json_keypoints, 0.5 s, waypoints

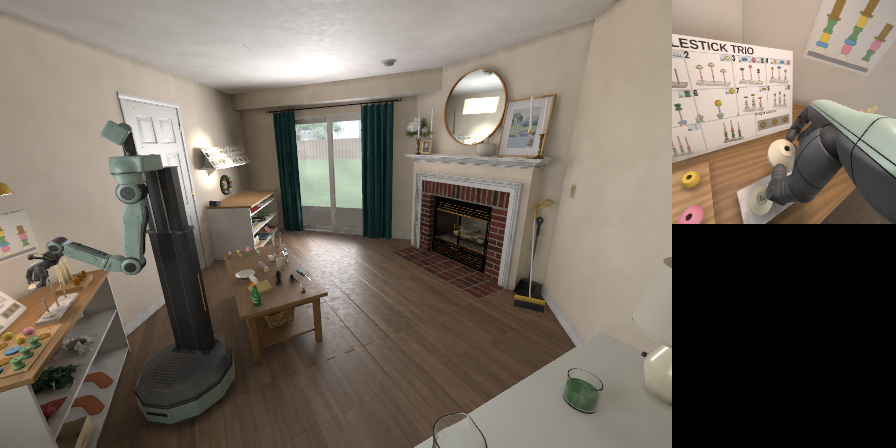R 309 -485 187, 32 -7 -95, -21 -98 0, 28, tips 23 24 129, 22 89 131, 8 54 76, -13 51 67. Base. Camera 1353 1292 853, -94 -16 -29, -15 99 -4
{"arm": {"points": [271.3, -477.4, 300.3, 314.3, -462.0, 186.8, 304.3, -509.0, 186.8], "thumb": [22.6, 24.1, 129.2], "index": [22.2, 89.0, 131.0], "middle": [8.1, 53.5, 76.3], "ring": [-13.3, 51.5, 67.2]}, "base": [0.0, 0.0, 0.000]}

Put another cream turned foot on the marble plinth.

{"arm": {"points": [200.5, -500.0, 321.2, 241.4, -494.1, 207.4, 233.0, -525.8, 207.4], "thumb": [22.6, 34.0, 126.2], "index": [23.8, 78.1, 127.1], "middle": [8.1, 53.6, 76.8], "ring": [-13.3, 51.5, 67.1]}}
